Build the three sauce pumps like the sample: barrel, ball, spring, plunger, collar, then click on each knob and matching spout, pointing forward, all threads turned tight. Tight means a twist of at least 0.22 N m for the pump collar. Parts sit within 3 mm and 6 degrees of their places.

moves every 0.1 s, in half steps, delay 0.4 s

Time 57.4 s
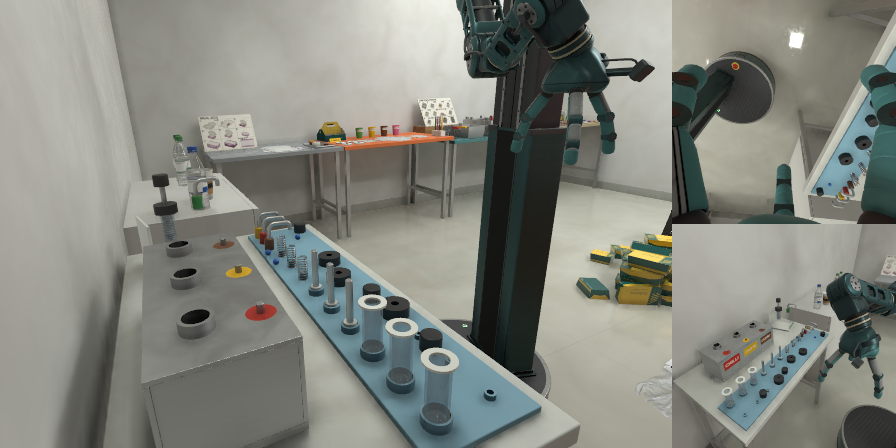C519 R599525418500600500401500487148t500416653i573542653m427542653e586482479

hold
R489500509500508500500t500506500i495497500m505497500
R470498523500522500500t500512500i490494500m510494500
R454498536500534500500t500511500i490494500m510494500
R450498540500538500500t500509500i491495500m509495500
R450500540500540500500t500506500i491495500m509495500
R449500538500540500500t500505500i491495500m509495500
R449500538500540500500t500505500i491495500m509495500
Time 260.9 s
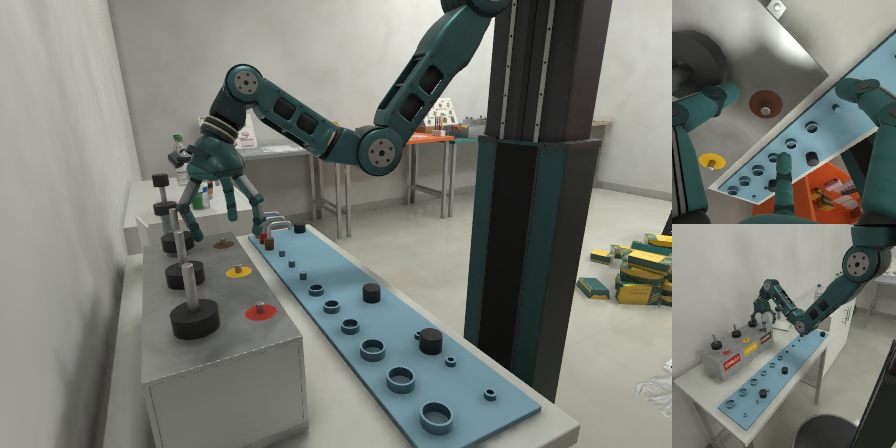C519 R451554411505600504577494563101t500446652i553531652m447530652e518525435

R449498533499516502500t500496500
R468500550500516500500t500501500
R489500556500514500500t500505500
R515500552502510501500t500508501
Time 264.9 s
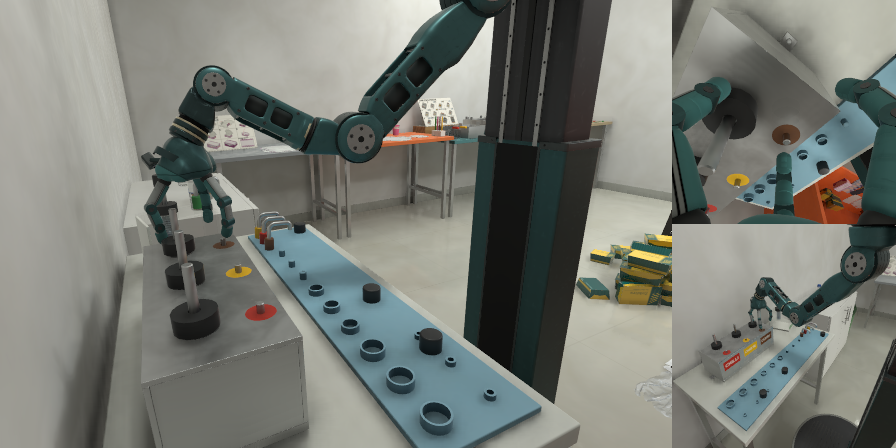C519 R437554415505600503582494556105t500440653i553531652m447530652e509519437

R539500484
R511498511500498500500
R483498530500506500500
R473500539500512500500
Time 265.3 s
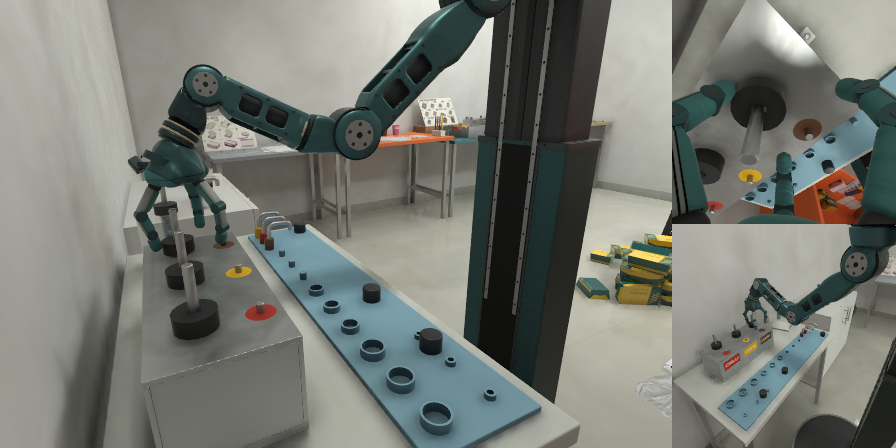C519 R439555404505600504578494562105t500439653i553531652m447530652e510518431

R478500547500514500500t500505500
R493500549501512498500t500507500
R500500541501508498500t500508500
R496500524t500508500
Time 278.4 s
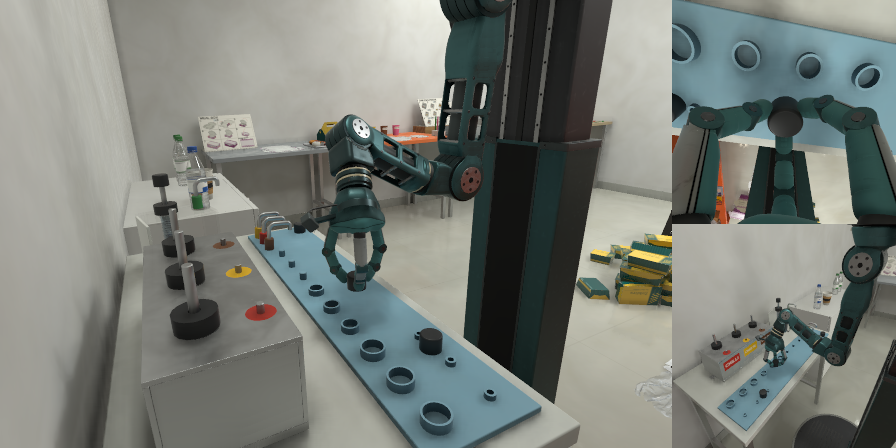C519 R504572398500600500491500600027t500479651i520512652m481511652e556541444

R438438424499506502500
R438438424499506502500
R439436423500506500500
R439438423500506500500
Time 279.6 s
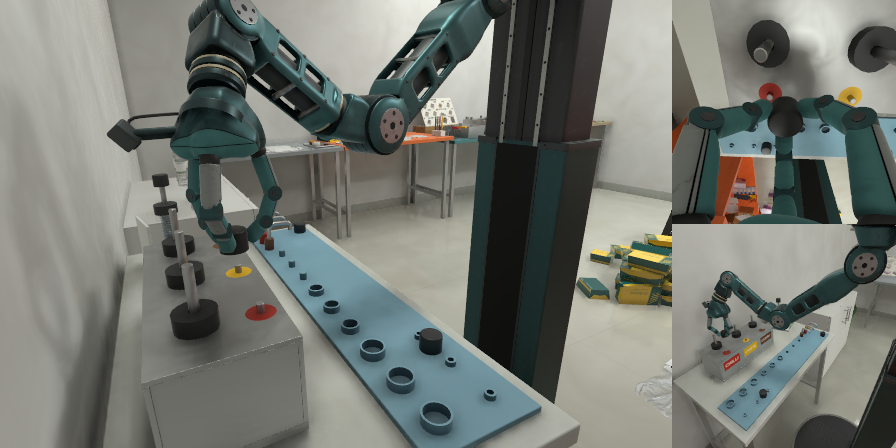C519 R467535351500600500504500600027t500479651i520512652m481511652e513507406

hold
hold
hold
R493516497499500502500t500523488i470483480m529484481
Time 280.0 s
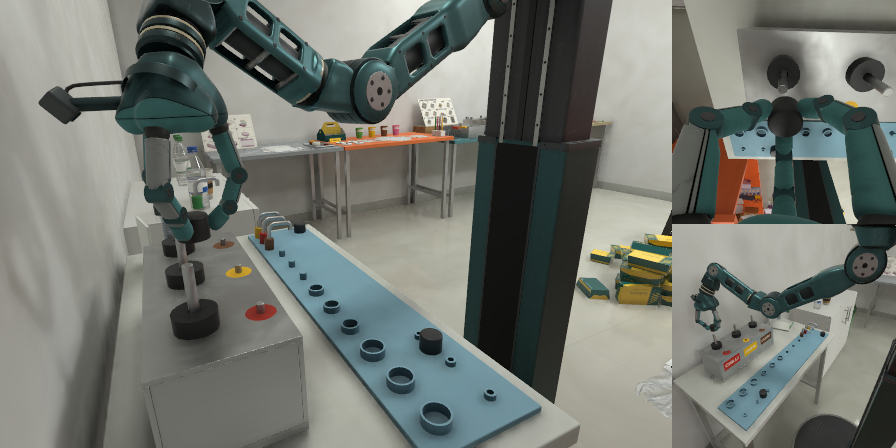C519 R462529344500600500506500600027t500479651i520512652m481511652e509498401

R488530493t500535477i458476463m541477464
R490532494t500536475i456475459m543476460
R495522496t500536475
R500516500
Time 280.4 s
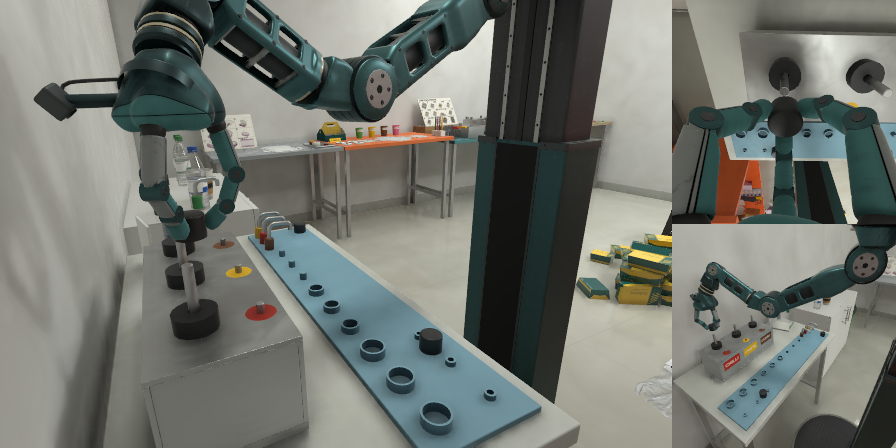C519 R461530344499600499506501600027t500479651i520511652m481511651e509498401

R502512501
R502510501
R500510500
R500512500
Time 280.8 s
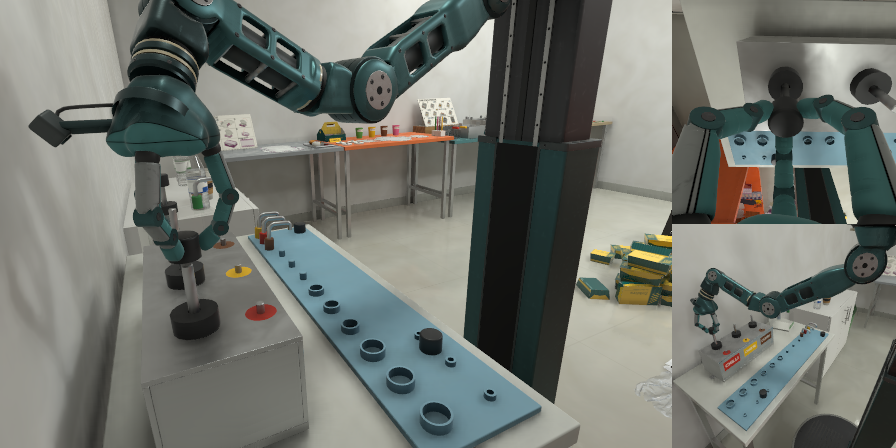C519 R460536343499600499506501600026t500480651i520511651m482510651e510499401

R500514500
R499522502
R497528501
R497534501502500501500
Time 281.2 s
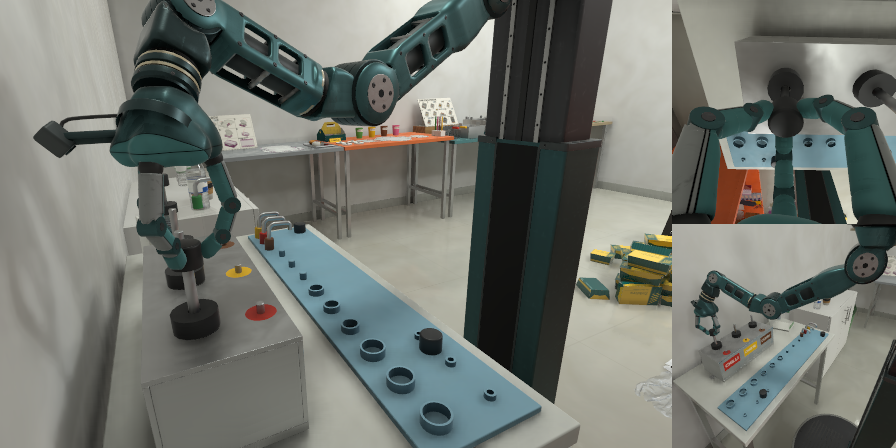C519 R460538343499600499506501600026t500480651i520511651m482510651e510500401

R499542502
R499548502
R499554502
hold
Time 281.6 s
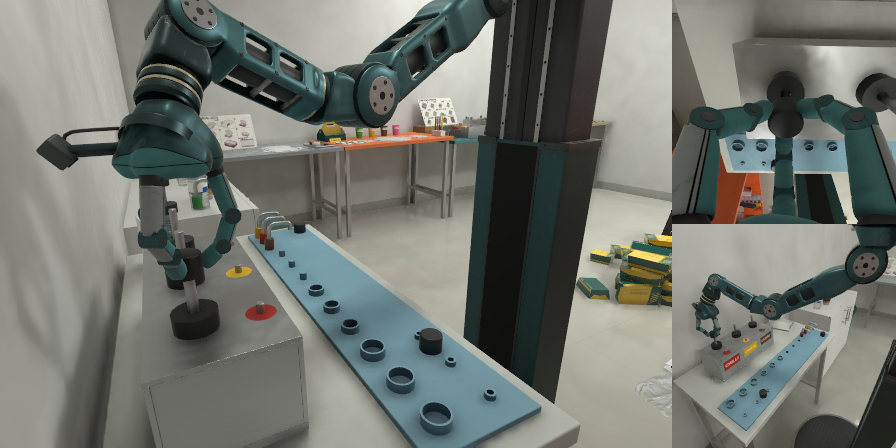C519 R460540343498600499506502600026t500480651i520511651m482510651e510500402

R498550504i457475461m542476463
R498538504
R499522502
R499512502
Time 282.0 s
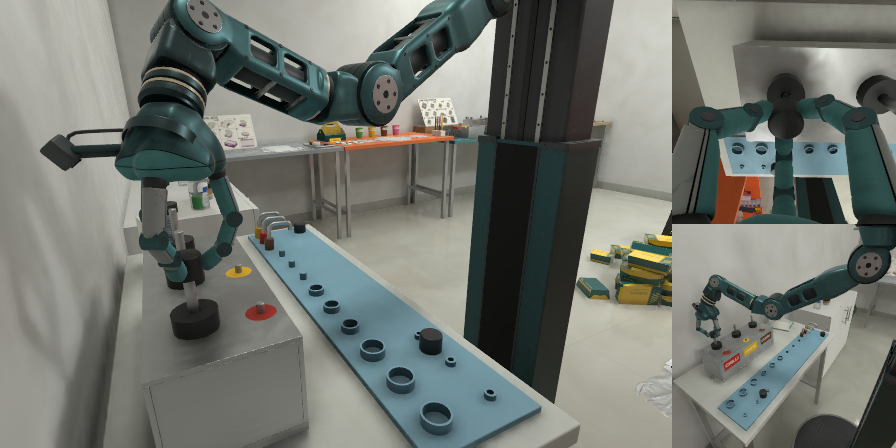C519 R460541343496600498506503600025t500480650i520511651m482510650e511501402

R499504502
hold
R501504503
hold
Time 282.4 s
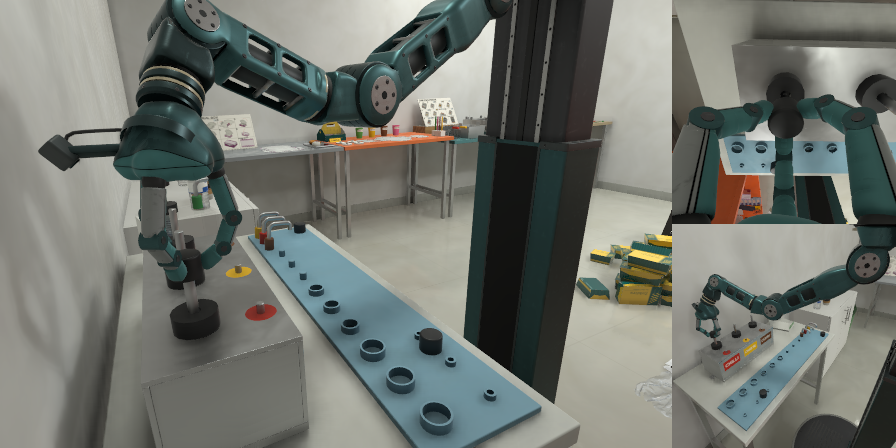C519 R460540343498600499506501600025t500480650i520511651m482510650e510501402

hold
Rt500528483i464479473m534480473
Rt500510496i486492494m513492494
Rt500499500i500500501m500500501
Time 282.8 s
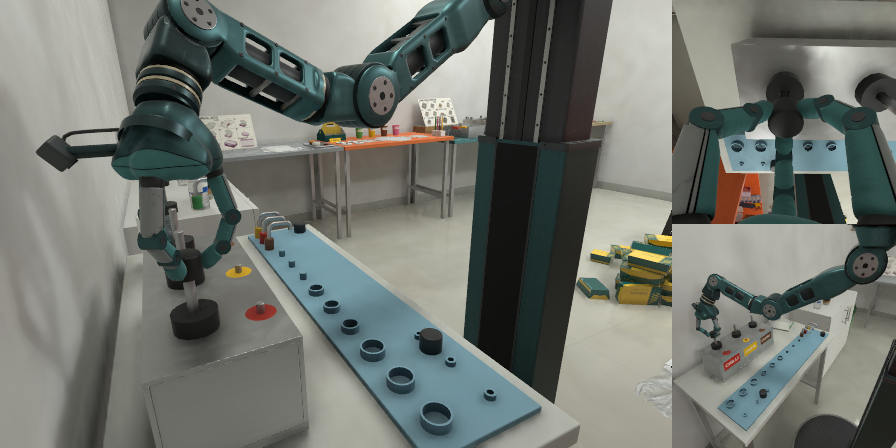C519 R460540343498600500506500600025t500480650i520511651m482510650e510501402

Rt500499500i501500500m499500500
Rt500499499i501500499m499500499
Rt500499499i501501499m499501499
Rt500495500i504502500m495503500
Rt500491501i507504500m492505501
Rt500491502i506503501
Rt500495501i503502501m496502501
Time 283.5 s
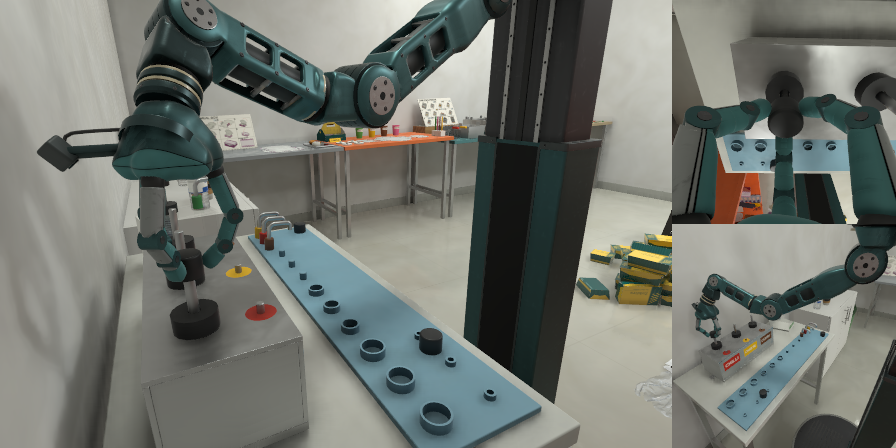C519 R460541343498600500506500600032t500477650i522513651m479512651e510501402

hold
hold
R504474502t500497500i503501500m497502500
R511450505
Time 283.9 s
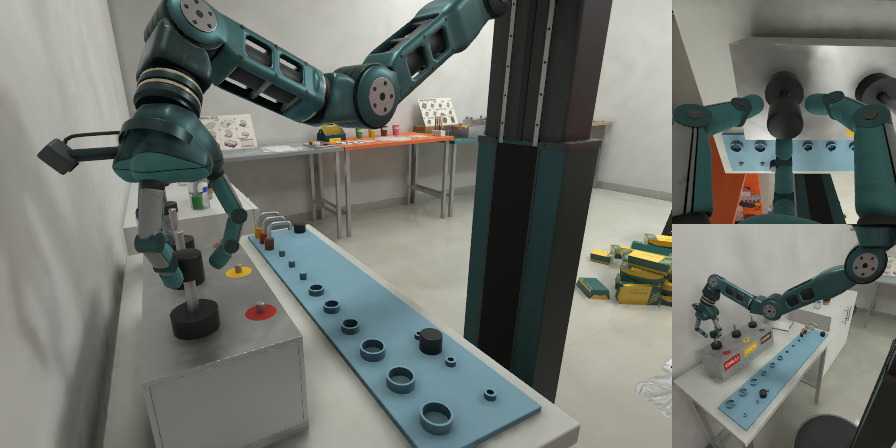C519 R460541343498600500506500600049t500468652i528516652m472516652e510501402

R530446512500498500500
R552466522
R575494529
R588516534501498498500
R595530537
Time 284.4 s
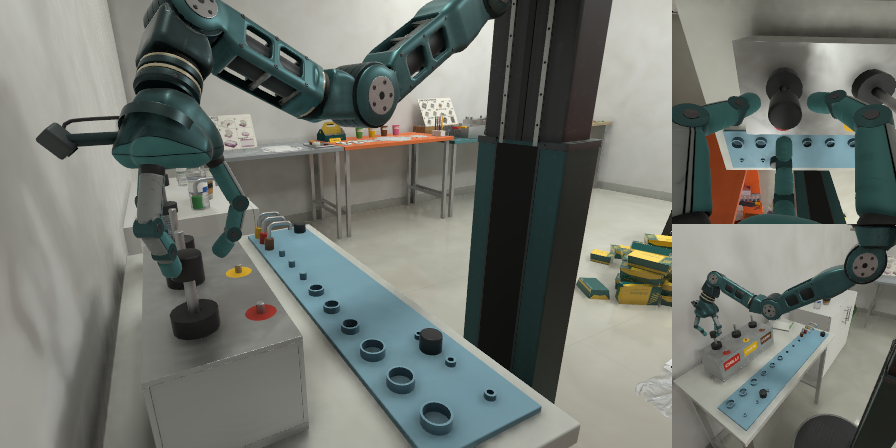C519 R461534344498600500506500600054t500465652i530518653m469518652e511501402

R597534538501498498500
R599536537501498498500
R599536537
R597538538501498498500
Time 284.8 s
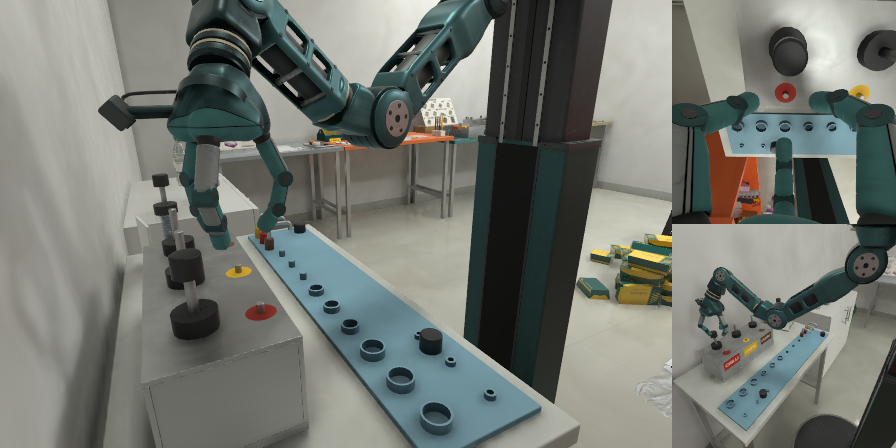C519 R476534350498600500504500600055t500465652i531518653m469518652e520514406

R595544537501498498500
R591552536
R584562533501498498500
R575574529501498498500
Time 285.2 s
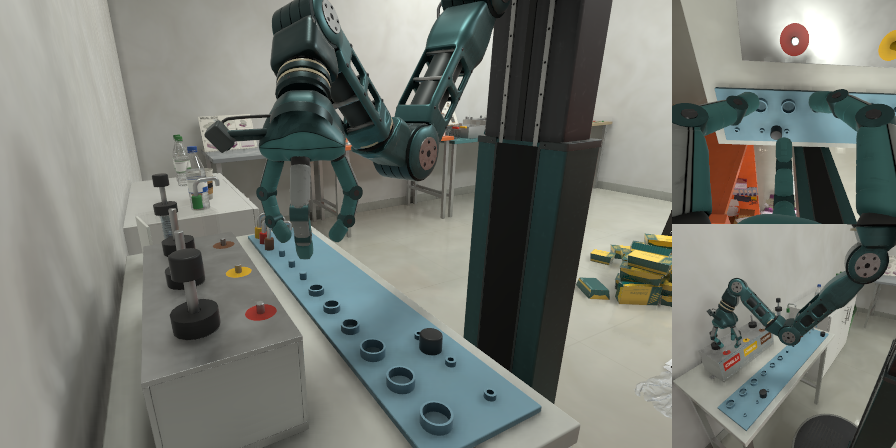C519 R497541358498600499503501600055t500465652i531518653m469518652e534527414

R567582526501498498500
R561584525501498498500
R558582522
R550572521
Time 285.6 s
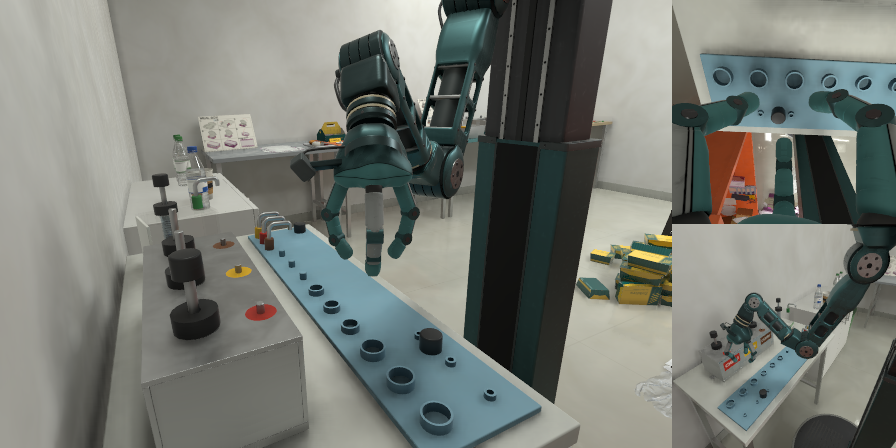C519 R515552365499600499502501600055t500465652i531518653m469518652e549537425

R542560518500498500500
R531546513
R523534507
R512518503
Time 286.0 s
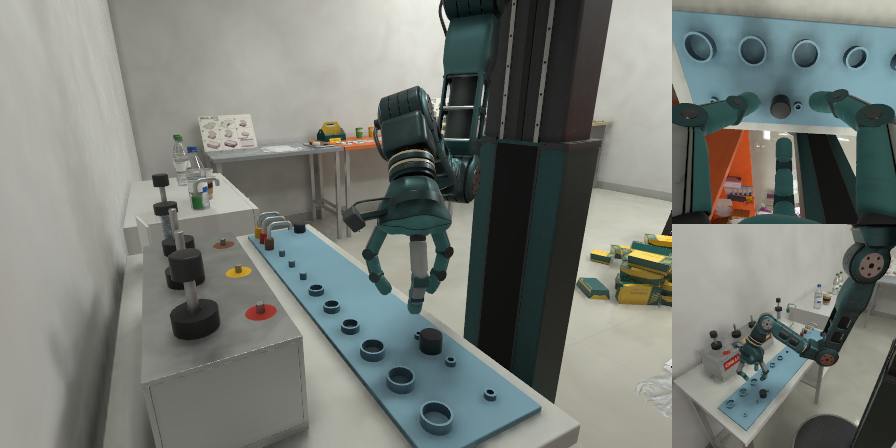C519 R527569370500600500501500600055t500465652i531518653m469518652e560541439

R504506502
hold
hold
R500518500t500505500i495497500m504498500
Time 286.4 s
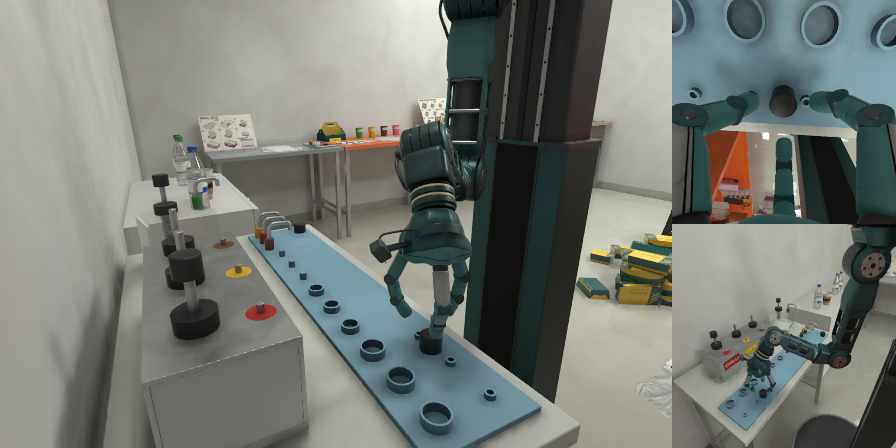C519 R534578372500600500500500600055t500465652i531518653m469518652e564542444

R500536500t500510500i490494500m509495500
R500544500t500511500i490494500m510494500
R500536500t500511501i490494500m510494501
R500522500t500504500i495497499m504498500
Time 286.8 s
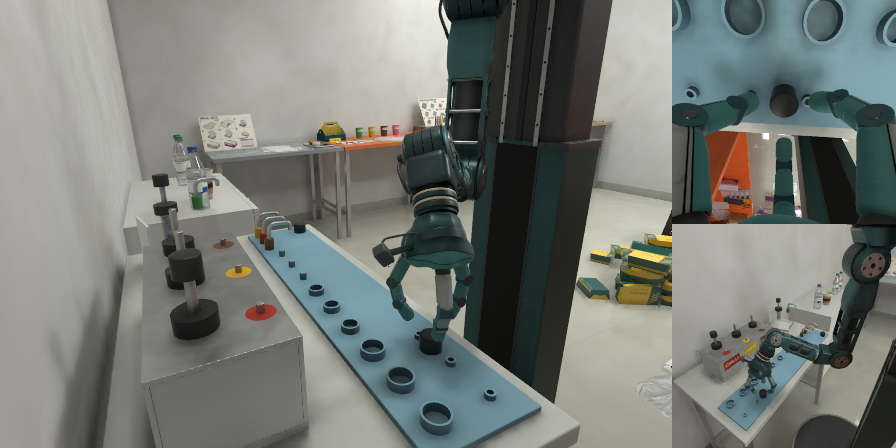C519 R534579372500600500500500600053t500466652i530517653m469518652e564542445

Rt500501500i499499500m504497500
Rt500505498i493496497m508496497
Rt500511495i486492493m514492493
Rt500516493i480488489m520489489
